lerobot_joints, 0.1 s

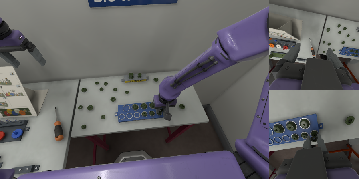R joints 147 4 17 132 -33 -23 54, 359 -167 61, 0 0 -100, 1 -100 0, 24. L joints 151 -4 -27 86 40 -83 -5, 522 386 292, 0 0 -100, 0 -100 0, 94. Torso joints 733. Base. Head -6 57. Camera 120 -7 637, 55 -6 -84, -10 -99 0
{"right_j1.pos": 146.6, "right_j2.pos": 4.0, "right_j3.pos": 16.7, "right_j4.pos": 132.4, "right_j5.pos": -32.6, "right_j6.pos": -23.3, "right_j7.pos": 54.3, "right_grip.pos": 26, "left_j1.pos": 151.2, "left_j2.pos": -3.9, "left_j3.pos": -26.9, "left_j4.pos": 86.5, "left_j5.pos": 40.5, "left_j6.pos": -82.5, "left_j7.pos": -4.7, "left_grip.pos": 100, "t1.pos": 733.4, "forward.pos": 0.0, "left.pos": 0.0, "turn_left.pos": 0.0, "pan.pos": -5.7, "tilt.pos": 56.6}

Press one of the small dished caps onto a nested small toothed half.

{"right_j1.pos": 145.6, "right_j2.pos": 3.3, "right_j3.pos": 16.4, "right_j4.pos": 132.0, "right_j5.pos": -33.0, "right_j6.pos": -22.3, "right_j7.pos": 54.3, "right_grip.pos": 0, "left_j1.pos": 151.2, "left_j2.pos": -3.9, "left_j3.pos": -26.9, "left_j4.pos": 86.4, "left_j5.pos": 40.5, "left_j6.pos": -82.5, "left_j7.pos": -4.7, "left_grip.pos": 100, "t1.pos": 733.4, "forward.pos": 0.0, "left.pos": 0.0, "turn_left.pos": 0.0, "pan.pos": -5.8, "tilt.pos": 56.6}
